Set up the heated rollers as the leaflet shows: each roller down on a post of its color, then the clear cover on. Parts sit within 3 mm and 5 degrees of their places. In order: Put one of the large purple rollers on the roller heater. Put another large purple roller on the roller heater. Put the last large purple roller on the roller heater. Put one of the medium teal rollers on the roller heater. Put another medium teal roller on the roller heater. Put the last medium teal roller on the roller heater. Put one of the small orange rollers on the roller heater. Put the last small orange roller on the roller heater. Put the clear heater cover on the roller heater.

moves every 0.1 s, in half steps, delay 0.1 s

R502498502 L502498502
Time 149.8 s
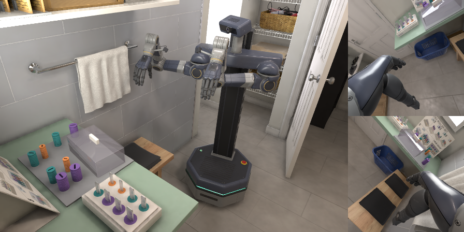C531 R461645592500600500461500408096t515488623i521606624m504606625r487607622l472604602e475647672 L542631529500600500539500592096t515512623i521394624m504394625r487393622l472396602e565641596

hold
Ri501500500r500489501l500498501
Ri502500500m501500500r500458494l502476507 L504500501
Ri502500500m502500500r502437467l506446496
Rm502500500r503449447l507439468
Rr502476456l505461455
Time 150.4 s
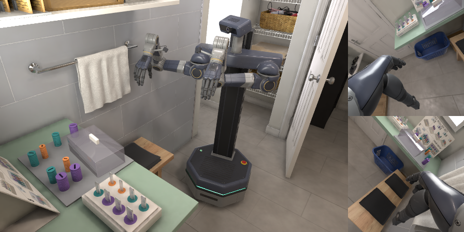C531 R461645592500600500461500408096t515488623i523605624m505606625r488563614l474577609e475647672 L542631529500600500539500592096t515512623i521394624m504394625r487393622l472396602e565641596

Rl501489465
Rr500500496l500501484
Rr500500498l500501494
Rr500501496l501500497 Le500508492
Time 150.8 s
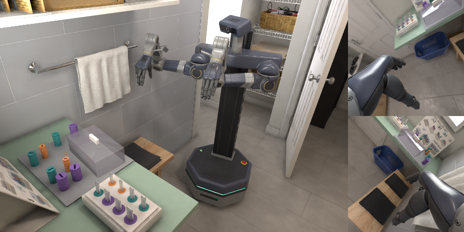C531 R461645592500600500461500408096t515488623i523606624m506606625r490539570l478539563e475647672 L542631529500600500539500592096t515512623i521394624m504394625r487393622l472396602e565641596

Le501518475
Rr500500498 Le502522461
Rr500500499 Le504522460
hold
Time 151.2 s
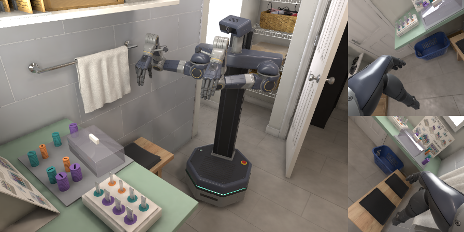C531 R461645592500600500461500408096t515488623i523606624m506606625r490540566l479539560e475646672 L542631529501600500539500592096t515512623i521394624m504394625r487393622l472396602e565644591

hold
hold
hold
hold
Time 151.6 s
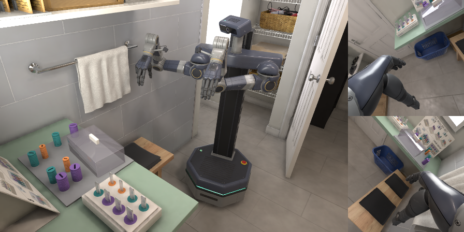C531 R461645592500600500461500408096t515488623i523606624m506606625r490540566l479539560e475647672 L542631529500600500539500592096t515512623i521394624m504394625r487393622l472396602e565646588

hold
B503501499
B508502497
B514503494
B520505492
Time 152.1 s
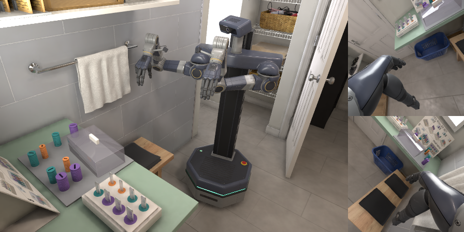C531 R460645591500600500460500408096t515488623i523606624m506606625r490540566l479539560e475647671 L541631527500600500540500592096t515512623i521394624m504394625r487393622l472396602e565646587

B526507490
B531508488
B536508485
B540509483
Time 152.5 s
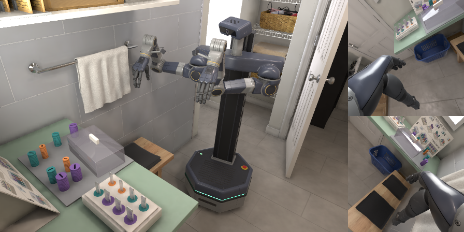C531 R457645583500600500457500410096t515488623i523606624m506606625r490540566l479539560e475647663 L536631516500600500543500590096t515512623i521394624m504394625r487393622l472396602e562646577

B545511482
B549512480
B553512479
B556513478
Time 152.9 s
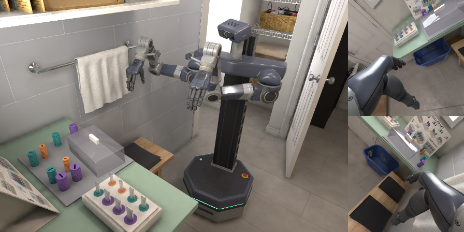C531 R450645570500600500452500413096t515488623i523606624m506606625r490540566l479539560e473647651 L524631499500600500548500588096t515512623i521394624m504394625r487393622l472396602e554646559

B558514476
B561514475
B563514475
B564515474
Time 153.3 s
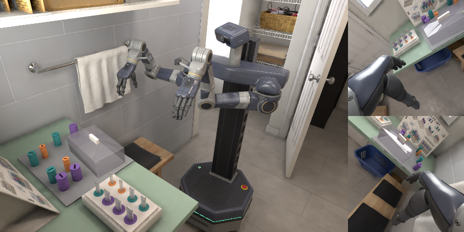C531 R440645555500600500445500416096t515488623i523606624m506606625r490540566l479539560e469647634 L509631479500600500555500584096t515512623i521394624m504394625r487393622l472396602e544646537

B564515474
B565515474
B565515474
B564515474
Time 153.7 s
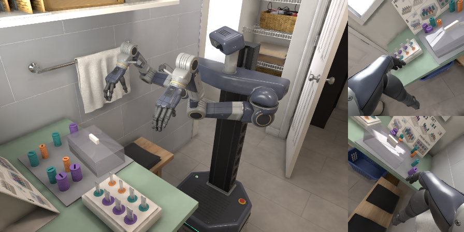C531 R428645539500600500439500421096t515488623i523606624m506606625r490540566l479539560e463647615 L491631458500600500561500579096t515512623i521394624m504394625r487393622l472396602e530646512

B562514475
B561514475
B558513476
B555513478
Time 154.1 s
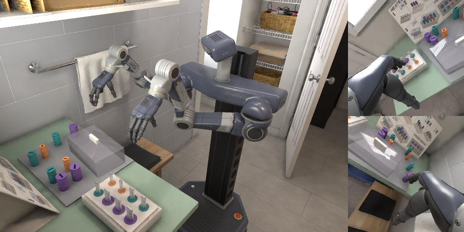C531 R415645525500600500433500426096t515488623i523606624m506606625r490540566l479539560e456647598 L472631439500600500567500574096t515512623i521394624m504394625r487393622l472396602e515646490

B552512479
B549511480
B544511482
B540510484
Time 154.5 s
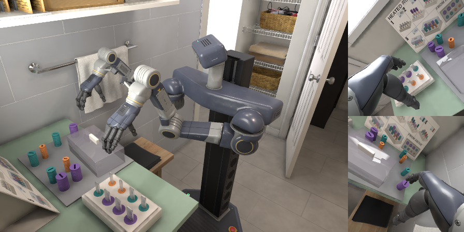C531 R404645514500600500428500431096t515488623i523606624m506606625r490540566l479539560e450647584 L455632424500600500572500569096t515512623i521394624m504394625r487393622l472396602e501646473

B535508486
B530507488
B524506490
B519505492
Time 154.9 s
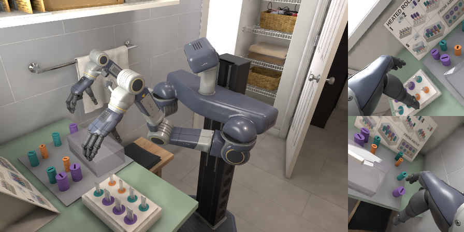C531 R396645507500600500425500434096t515488623i523606624m506606625r490540566l479539560e444647575 L443632416501600500575500566096t515512623i521394624m504394625r487393622l472396602e491646461

B513503495
B507502497
hold
hold
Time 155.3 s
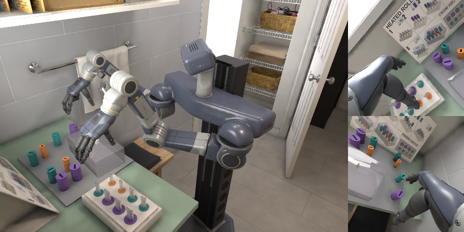C531 R394645505500600500424500435096t515488623i523606624m506606625r490540566l479539560e442647571 L439632413501600500576500565096t515512623i521394624m504394625r487393622l472396602e486646457

hold
hold
hold
hold
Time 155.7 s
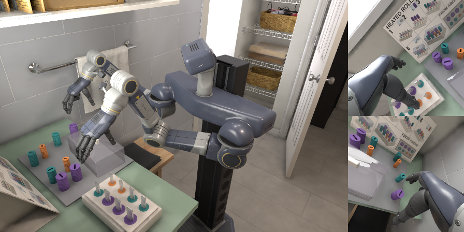C531 R394645505500600500424500435096t515488623i523606624m506606625r490540566l479539560e442647571 L440631413500600500576500565096t515512623i521394624m504394625r487393622l472396602e486646457

hold
hold
L504496499
R502500500 L502494500
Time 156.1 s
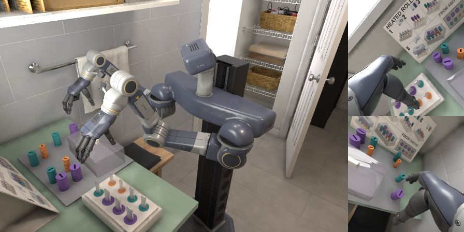C531 R394645505500600500424500435096t515488623i523606624m506606625r490540566l479539560e442647571 L440631413500600500576500565096t515512623i521394624m504394625r487393622l472396602e486646457

Re502500502 L502488500e500490500
L504484499e500484500
Re505496503 L504480499e500482502
Re505496503 L504476501e500478500
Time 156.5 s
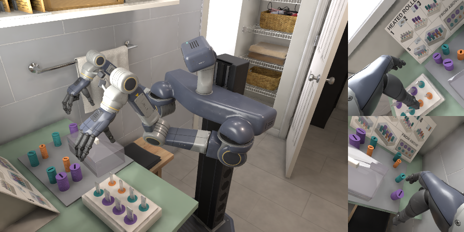C531 R394646505500600500424500435096t515488623i523606624m506606625r490540566l479539560e443646571 L440629413500600500576500565096t515512623i521394624m504394625r487393622l472396602e486643456

Re507494503 L504470501e500472500
R504500499e507494503 L504468499e500470500
Re509494504 L502466500e500466500
Re509494502 L502464500e500464500
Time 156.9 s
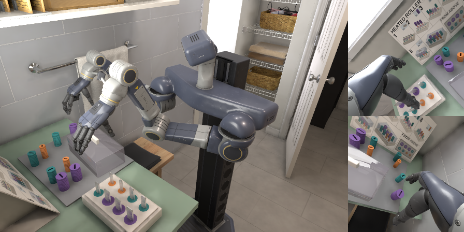C531 R394646505500600500424500435096t515488623i523606624m506606625r490540566l479539560e444645572 L440622413500600500576500565096t515512623i521394624m504394625r487393622l472396602e486637457

Re511492502 L504458499e500460500
Re513492503 L504458499e500460500
Re513490501 L504458499e500460500
Re513490501 L504456499e500458500
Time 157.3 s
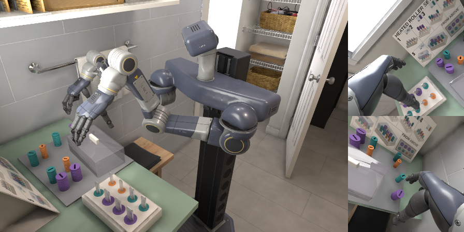C531 R394646505500600500424500435096t515488623i523606624m506606625r490540566l479539560e447643573 L439613413500600500576500565096t515512623i521394624m504394625r487393622l472396602e486628456

Re513492501 L502456502e500458498
Re512492499 L502456502e500458498
Re514490499 L504456499e500458498
Re516488499 L504458499e500458500
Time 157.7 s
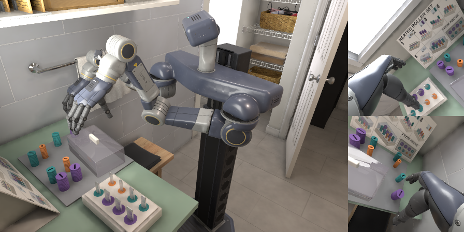C531 R394646505500600500424500435096t515488623i523606624m506606625r490540566l479539560e449641573 L439603413500600500576500565096t515512623i521394624m504394625r487393622l472396602e486619456

Re516488499 L504460499e500460502
Re516488499 L504462499e500462502
Re516488497 L504464501e500466502
Re516488497 L502468502e500470502
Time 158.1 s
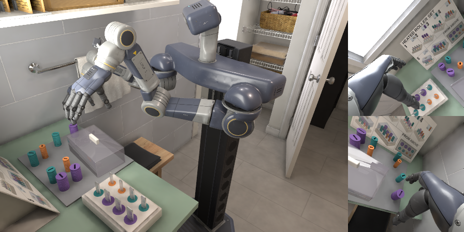C531 R394646505500600500424500435096t515488623i523606624m506606625r490540566l479539560e453638573 L439595413500600500576500565096t515512623i521394624m504394625r487393622l472396602e486610456

Re514490497 L502472500e500472500
Re509492496 L504476499e500478500
R502496500e505494497 L504480499e500482500
Re504494499 L504484499e500486500
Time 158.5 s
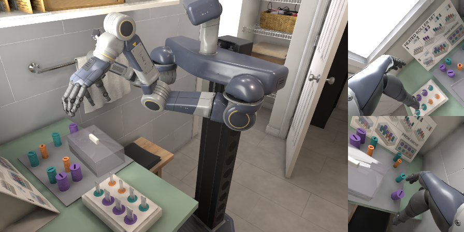C531 R394646505500600500424500435096t515488623i523606624m506606625r490540566l479539560e456636572 L439589413500600500576500565096t515512623i521394624m504394625r487393622l472396602e486604457

L504488499
hold
L504496499
hold
hold
